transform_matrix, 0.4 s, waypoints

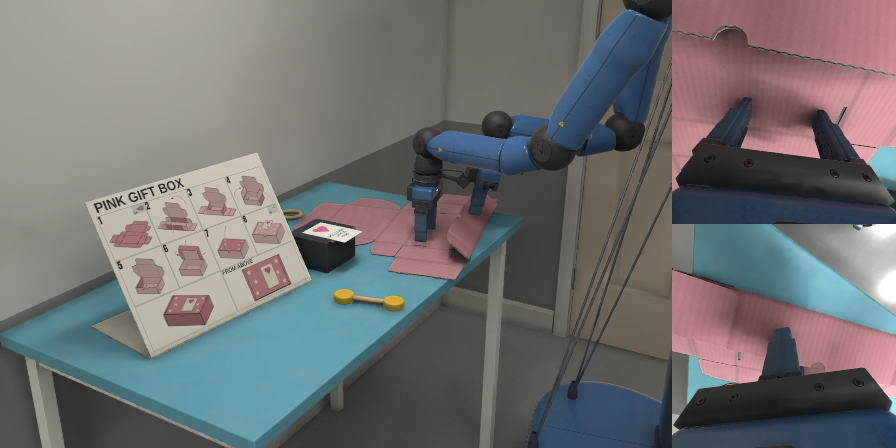R 427 -67 45, 19 0 -98, -46 89 -9, 0. L 529 39 15, 1 0 -100, -1 100 0, 80. Base. Camera 94 1749 697, 34 -87 -35, -93 -36 -2
right matrix: -0.869 -0.455 0.194 0.427 -0.464 0.886 0.000 -0.067 -0.172 -0.091 -0.981 0.045; gripper: 0.000
left matrix: -1.000 -0.005 0.009 0.529 -0.005 1.000 0.000 0.039 -0.009 0.000 -1.000 0.015; gripper: 0.080
base: 0.000 0.000 0.000

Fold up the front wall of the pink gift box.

right matrix: -0.870 -0.456 0.189 0.434 -0.464 0.886 0.001 -0.066 -0.168 -0.087 -0.982 0.037
left matrix: -1.000 -0.001 -0.001 0.527 -0.001 1.000 0.001 0.040 0.001 0.001 -1.000 -0.003
